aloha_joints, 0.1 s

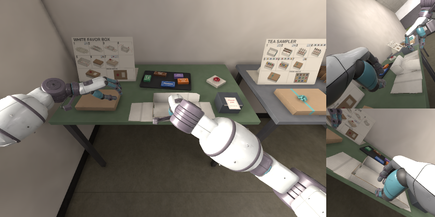R joints 60 32 -50 128 3 -90 56, 657 -52 875, 26 0 -97, 97 1 26, 25, tips 22 36 153, 30 81 154, 6 81 155. L joints 62 58 -39 95 129 -40 -69, 759 248 913, 31 -54 -79, -38 69 -62, 20, tips 21 -38 153, 30 -78 155, 6 -79 154. Torso joints 430. Base. Head 0 47. Camera 218 0 1383, 68 0 -73, 0 -100 0
[1.081, 1.017, -0.686, 1.657, 2.244, -0.693, -1.206, 0.17, 0.021, -0.038, 0.153, 0.030, -0.078, 0.155, 0.006, -0.079, 0.154, 1.041, 0.561, -0.869, 2.235, 0.059, -1.579, 0.982, 0.21, 0.022, 0.036, 0.153, 0.030, 0.081, 0.154, 0.006, 0.081, 0.155, 0.430, 0.000, 0.000, 0.000, 0.000, 0.819]

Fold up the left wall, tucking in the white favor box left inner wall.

[1.078, 1.016, -0.686, 1.655, 2.246, -0.694, -1.209, 0.17, 0.021, -0.038, 0.153, 0.030, -0.078, 0.155, 0.006, -0.079, 0.154, 1.044, 0.557, -0.876, 2.236, 0.066, -1.586, 0.993, 0.21, 0.022, 0.036, 0.153, 0.030, 0.081, 0.155, 0.006, 0.082, 0.154, 0.431, 0.000, 0.000, 0.000, 0.000, 0.819]
